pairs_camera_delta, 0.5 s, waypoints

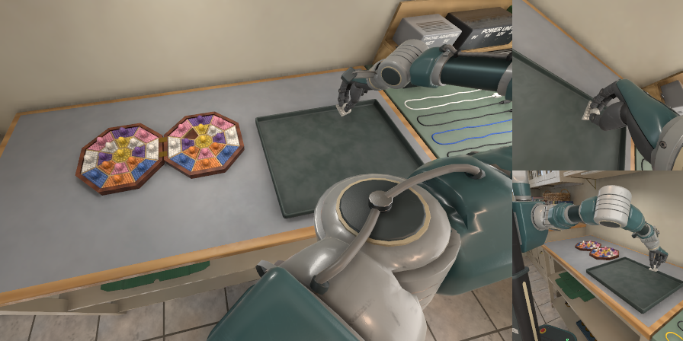R 270 -198 685, 0 53 85, -17 -84 52, 8, tips 15 35 125, 24 57 125, 6 60 125, -10 41 57, -21 41 52. Base. Head -46 57. Camera 1343, 0 -54 -84

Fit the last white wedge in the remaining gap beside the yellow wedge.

position x=-41 y=+2 z=-7 rotation rx=-0.1 ry=+1.9 rz=+3.1 grip=-8 thumb thumb_x=+1 thumb_y=+12 thumb_z=-4 index index_x=-1 index_y=-5 index_z=-2 middle middle_x=+0 middle_y=-7 middle_z=-3 ring ring_x=+0 ring_y=+1 ring_z=-1 little little_x=+0 little_y=+0 little_z=+0 | head pan=+0.1 tilt=+0.0
